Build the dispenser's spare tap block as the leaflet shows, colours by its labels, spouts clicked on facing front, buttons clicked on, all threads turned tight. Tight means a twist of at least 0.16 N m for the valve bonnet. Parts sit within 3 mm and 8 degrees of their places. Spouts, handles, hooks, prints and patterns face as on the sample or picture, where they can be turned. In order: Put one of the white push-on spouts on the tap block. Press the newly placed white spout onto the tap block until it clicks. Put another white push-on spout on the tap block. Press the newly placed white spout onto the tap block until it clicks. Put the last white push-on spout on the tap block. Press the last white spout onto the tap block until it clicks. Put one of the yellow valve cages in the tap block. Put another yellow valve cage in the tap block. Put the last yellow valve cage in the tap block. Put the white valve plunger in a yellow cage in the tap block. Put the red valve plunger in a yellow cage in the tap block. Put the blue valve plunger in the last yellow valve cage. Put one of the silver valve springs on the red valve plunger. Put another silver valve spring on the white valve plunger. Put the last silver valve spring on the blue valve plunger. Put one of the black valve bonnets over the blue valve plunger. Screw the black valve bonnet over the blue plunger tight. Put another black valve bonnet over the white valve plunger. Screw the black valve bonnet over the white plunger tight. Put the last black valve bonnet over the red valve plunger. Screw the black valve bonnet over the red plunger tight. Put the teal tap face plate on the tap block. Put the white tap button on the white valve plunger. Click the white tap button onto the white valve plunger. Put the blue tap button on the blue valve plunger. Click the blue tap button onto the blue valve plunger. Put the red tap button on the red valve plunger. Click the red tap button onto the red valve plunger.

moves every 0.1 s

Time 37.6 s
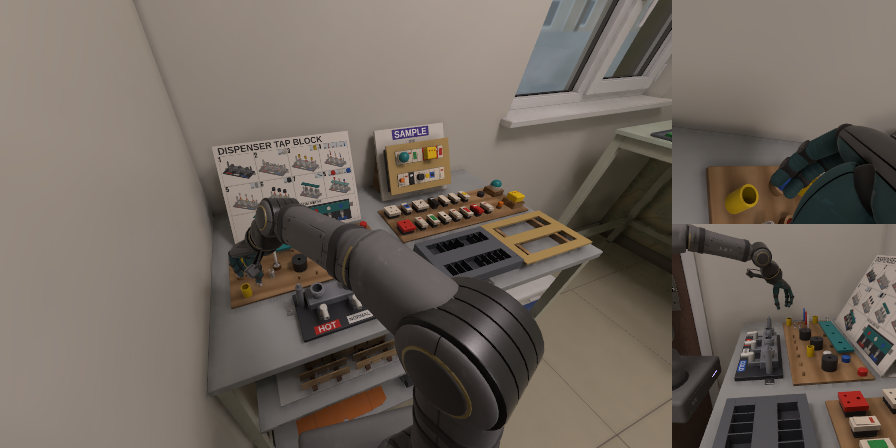C538 R445609342500600500412501547034t513516604i518562605m503563605e520550275

R479522508
R487524506
R493523503
R498515501
R500508500
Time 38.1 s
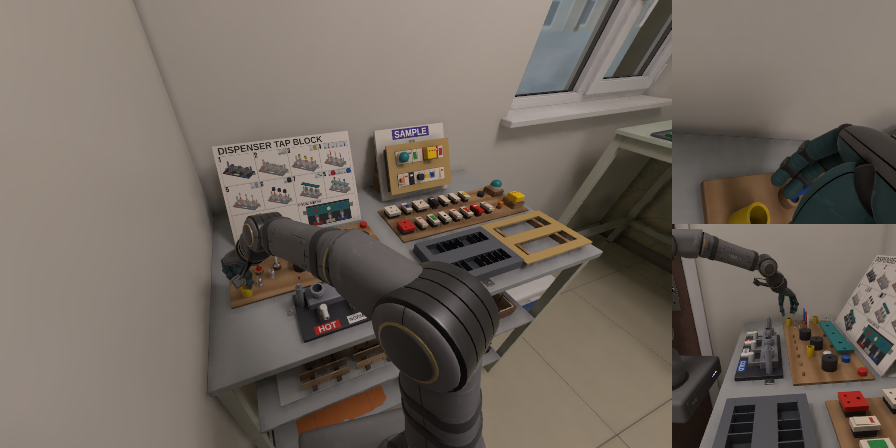C538 R439618344500600499414500550034t513516604i518563605m503563605e516552280

hold
hold
hold
R501504501t500502500i500497500m500497500
R501509501t500505500i500495500m500495500
R501513501i500495500m500495500
